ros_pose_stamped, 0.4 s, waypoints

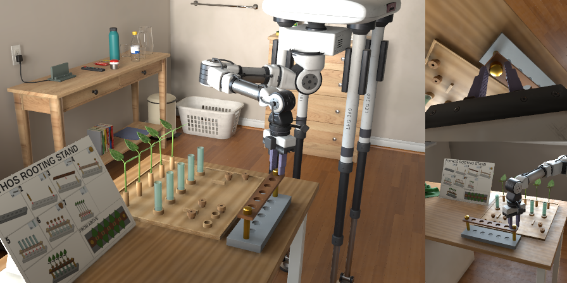R 637 86 124, 1 0 -100, 46 89 0, 32. Base. Camera 2021 689 775, -80 -49 -35, -53 85 2
pose: {position: {x: 0.6369, y: 0.0857, z: 0.1236}, orientation: {x: 0.238, y: 0.971, z: 0.002, w: 0.003}}
gripper: {position: 0.0320}
base: {forward: 0.0000, left: 0.0000, turn_left: 0.000}

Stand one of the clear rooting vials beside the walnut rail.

pose: {position: {x: 0.6680, y: 0.0436, z: 0.1509}, orientation: {x: 0.116, y: 0.993, z: 0.003, w: 0.003}}
gripper: {position: 0.0380}
base: {forward: 0.0001, left: 0.0000, turn_left: 0.000}
